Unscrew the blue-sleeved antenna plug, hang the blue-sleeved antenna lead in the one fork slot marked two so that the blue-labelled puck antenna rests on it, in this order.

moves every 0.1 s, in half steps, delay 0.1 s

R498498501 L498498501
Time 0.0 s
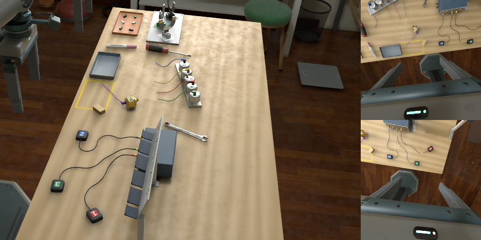C539 R415690499500600500493500400128e374638427 L433698615500600500493500400128e409635696

B500500494
B500500479
B500500462
B500500450
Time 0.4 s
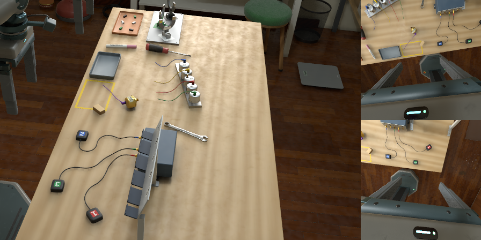C539 R412690495500600500489500401128e370638425 L435698610500600500489500401128e413635693

B500500447
B500500452
R497498503 B500500465
B500500483
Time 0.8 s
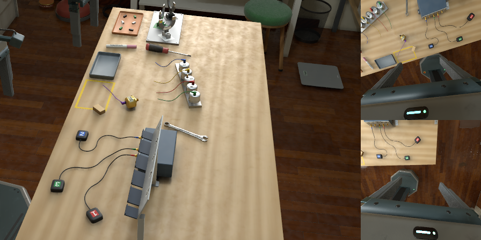C539 R399690480500600500474500403128e346638417 L438697590500600500474500403128e429635676

hold
hold
hold
hold
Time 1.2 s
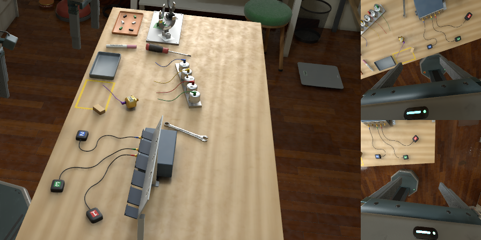C539 R397690479500600500472500404128e342638416 L439698588500600500473500404128e432635673

hold
L505514493500498496500
L518532487497496490500
L532560475496494484500
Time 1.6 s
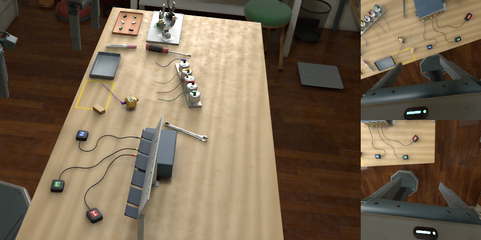C539 R397690479500600500472500404128e342638416 L439699588501600500473500404128e432635673

L545582464495492478460
L552600456495490473460e530538462
L557608453494490470460
L560612450493490468460
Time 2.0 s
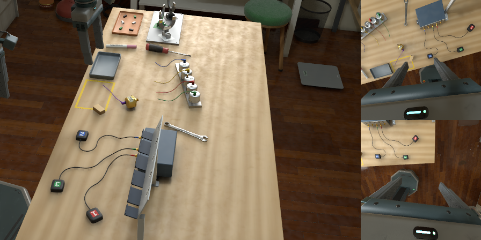C539 R397690479500600500472500404128e342638417 L448715581515599498479502402070e437642667

L562614449493488468460
L562614449492488466474
L562614451494488465500
L563614452493488463500e532574435
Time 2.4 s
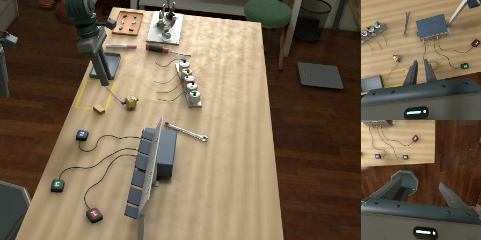C539 R397690479500600500472500404128e342638417 L458731573531595497485502401022e442649660

L564612454492488462500
L564614459494492470500
L563616466495494480500
L560610477
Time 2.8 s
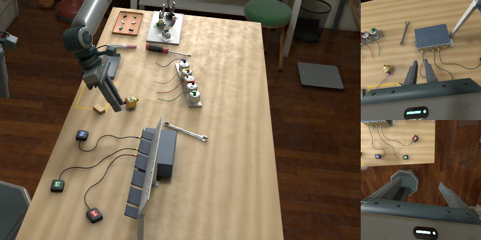C539 R397690479500600500472500404128e342638416 L470753565548588497492501400022e448666647

L555600488
L545578495
L531556500
L518530500
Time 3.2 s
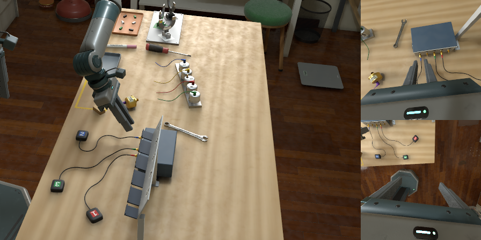C539 R397690479500600500472500404128e342638416 L478767563550587496492500400022e448676644

hold
L503502501
hold
hold
hold
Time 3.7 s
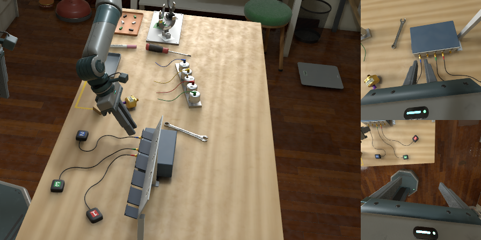C539 R397690479500600500472500404128e342638416 L479769563550587496492500400022e448677644

hold
L497496504
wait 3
L505510502500500500494
L513522503
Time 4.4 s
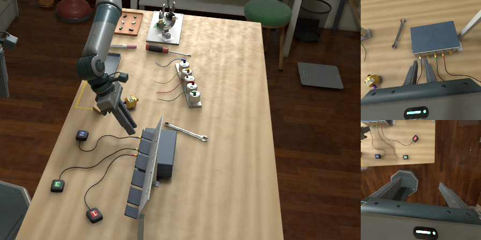C539 R397690479500600500472500404128e342638416 L479769563550587496492500400022e448677644

L519530502
L519532502
L516528501
L513522500
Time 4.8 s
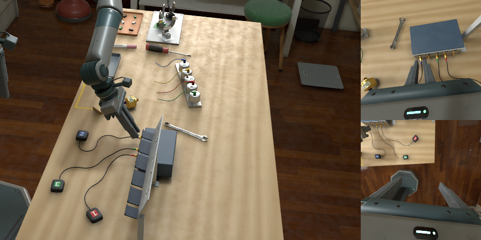C539 R397690479500600500472500404128e342638416 L482774563550587496492500400016e448679643

L512518501
L510518502
hold
hold
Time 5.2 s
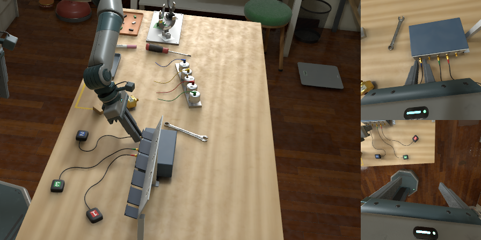C539 R397690479500600500472500404128e342638416 L484778563550587496492500400016e448682642

hold
hold
L498498501500500500484
hold
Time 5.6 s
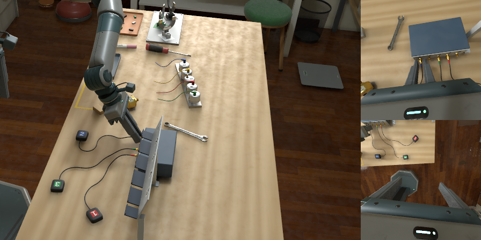C539 R397690479500600500472500404128e342638416 L484778563550587496492500400013e448682642

hold
hold
L499498503496500500500
L499498503489500501500
L498498501479500502500
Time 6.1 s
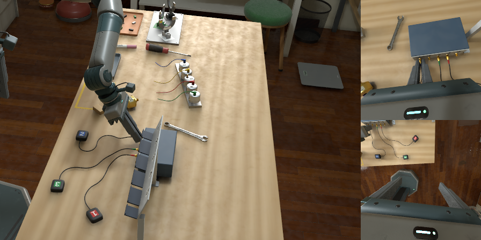C539 R397690479500600500472500404128e342638416 L484778563550587495492499400007e448683642

L498498501466500504500e486516565
L498498501457500504500
L500498500453500504500
L500498500453500504500
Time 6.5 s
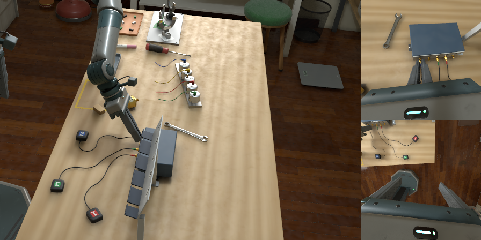C539 R397690479500600500472500404128e342638416 L484778562548584475492476403007e445686656

L500498500453498504500
L500498500457498504500
L498498501463500503500
L498498501474500502500
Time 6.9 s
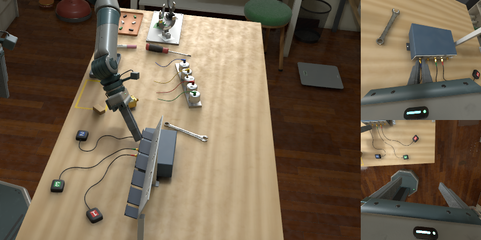C539 R397690479500600500472500404128e342638416 L484778562546576455493453412007e439693670

hold
L499498503
hold
hold
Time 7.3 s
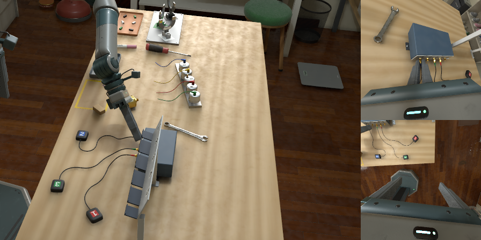C539 R397690479500600500472500404128e342638416 L484778562546574450493447415007e437695672

hold
L499498503515498499510
L499500503534498496507
L500500504558500495500e552438391
L497502504578500494500
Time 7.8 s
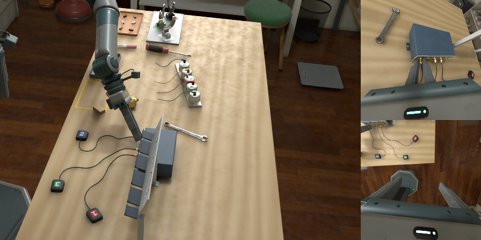C539 R397690479500600500472500404128e342638416 L484778562547576456493453412014e439694669

L499498507591500494500
L497496508597500494500
L496494511601500492500
L496492509598500491500
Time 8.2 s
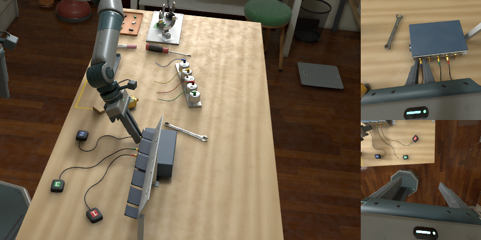C539 R397690479500600500472500404128e342638417 L485779563549587494492497400014e448683644

L495490507586500493500
L496488504564500494486
L497492504528500497500
L497496504489498501500
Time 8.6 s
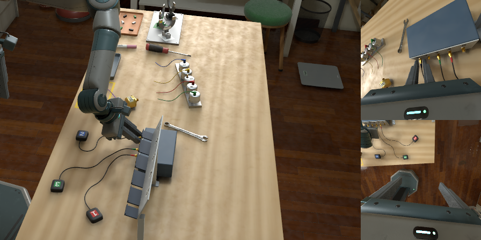C539 R397690478500600500472500404128e342637417 L484778564553578534492545411007e448680613

L497498499450500503500
L497498499425500506500
L496498497410500507500
L497496495405498507500
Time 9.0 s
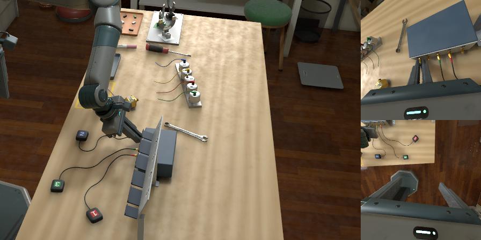C539 R397690479500600500472500404128e342637417 L484779564552583520492528404007e449679624

L497496495403498508500
L497494495406498509500
L496492497419498507500
L497492499440498506510
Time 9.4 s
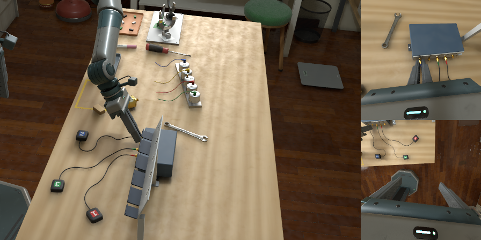C539 R397690479500600500472500404128e341638416 L484779562548584473492474404007e444687657

L497494504477498503507e483514538
L497496504513500500500
L499498503549500495500
L497502504575500494500
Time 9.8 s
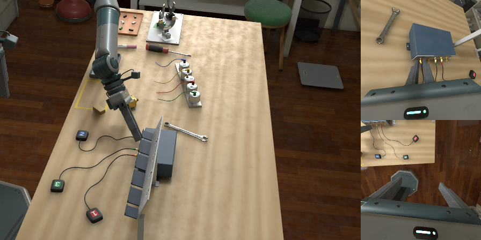C539 R397690479500600500472500404128e342638416 L484778562547578459493457410014e441690665

L499500507590500493500
L498498510599500493500
L496494511601500492500
L496492511598500491500
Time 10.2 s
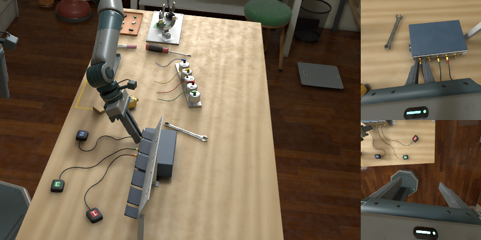C539 R397690479500600500472500404128e342638417 L485779563549587493492497400014e448682643

L496490509586498493500
L496490506564498495486
L495494503528498497500
L496498502489500501500
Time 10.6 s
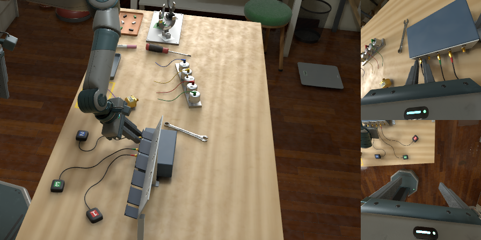C539 R397690478500600500472500404128e342638417 L485778564553578535493545411012e448679613

L496500502451500505500
L497500499425500506500
L496500497410500507500
L496498497403498508500
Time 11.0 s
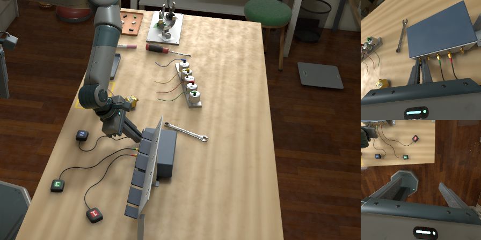C539 R397690479500600500472500404128e342637417 L485778563552583521492529405007e449679623

L496498496403498508500
L496496496406498509500
L496496497419498507500
L497494499438500506510
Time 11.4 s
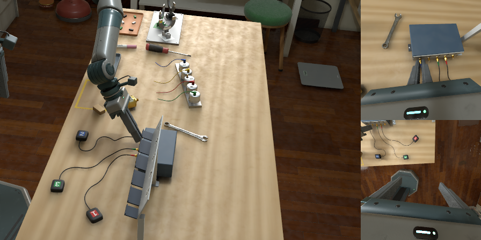C539 R397690479500600500472500404128e341638416 L484778562548583473492474404007e444686657

L496496502477500503507e483514538
L497498504513498500500
L496498502550498497500
L497500504575500494500
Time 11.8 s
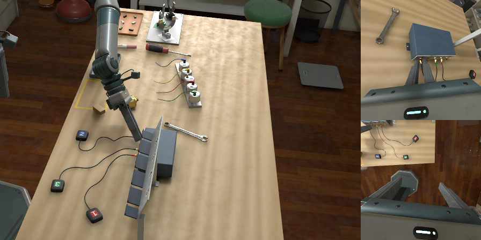C539 R397690479500600500472500404128e341638416 L484778562547577456493454412014e440691668

L499500507590500493500
L498498510599500493500
L499494512601500492500
L496490511599500493500
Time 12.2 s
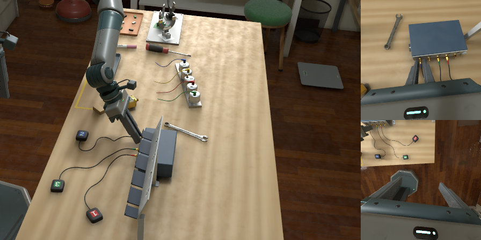C539 R397690479500600500472500404128e342638417 L485779563550587493492497400014e448681643

L497490508584500494500
L496490504564498495486
L497494504528498497500
L497496504489498501500
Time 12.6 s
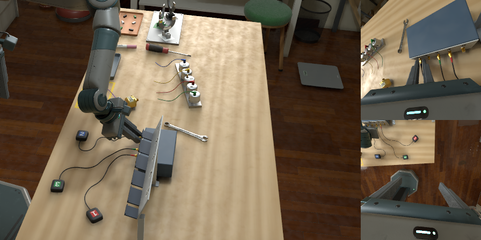C539 R397690478500600500472500404128e342638417 L485778564553578534492545411007e448679612

L496498500450500503500
L497498499424500505500
L496498497410500507500
L496498496406498509500
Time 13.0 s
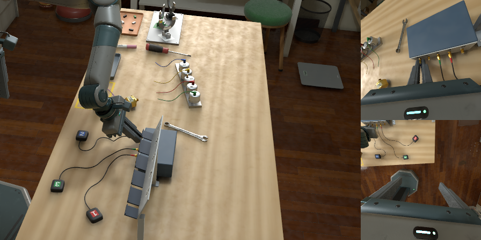C539 R397690479500600500472500404128e342637417 L485778563552583520492528404007e449678623

L496496496403498508500
L496494496406498509500
L496494497419498507500
L496494500440500506510e453554607
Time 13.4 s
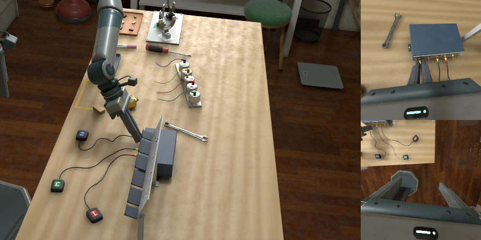C539 R397690479500600500472500404128e341638416 L484778562548583473492474404007e445686657

L496494502477500503507
L497496504513500500500
L498498501549500495500
L498502505575498494500
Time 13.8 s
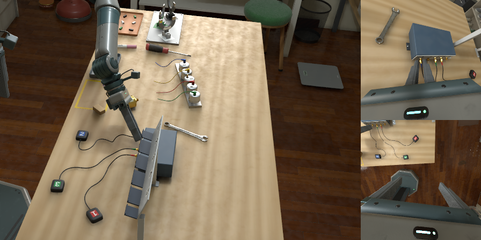C539 R397690479500600500472500404128e341638416 L484778562546577456492454411014e440691668

L499500507590500493500e553426312
L498496510597500493500
L498494510601500492500
L496492511598498491500
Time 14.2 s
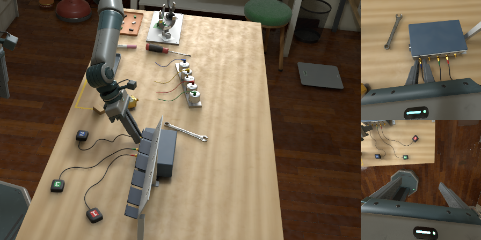C539 R397690479500600500472500404128e342637416 L485779563549587493491497400014e448680642

L496490509586498493500
L496490506564498495486
L497492504528500497500
L497498504489500501500
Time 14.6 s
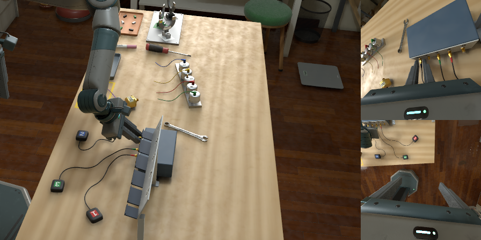C539 R397690478500600500472500404128e342637416 L484778564553578535493545411009e448678611

L496500502450500503500
L497500499425500506500
L496500497410500507500
L496498497405498507500
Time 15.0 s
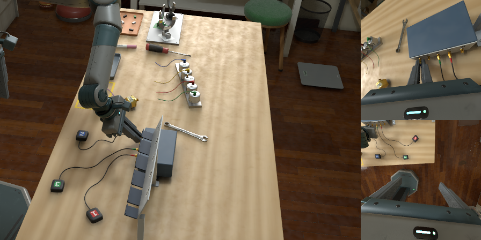C539 R397690479500600500472500404128e342637417 L484778563552583520492528404007e449677622

L496498496403498508500
L496496496406498509500
L496494497419498507500
L497494499438500506500
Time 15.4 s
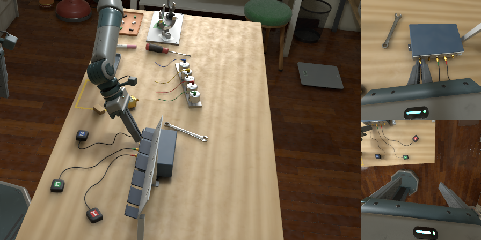C539 R397690479500600500472500404128e341638416 L484778562548582468492467406007e442688663

L496494502462500504500
hold
hold
hold
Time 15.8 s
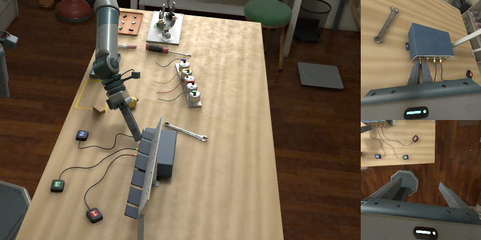C539 R397690479500600500472500404128e341637416 L484778562546574451493448415007e438693671

hold
L497498504515500499510
L497498504532498497507e534456438
L497500504558500495500
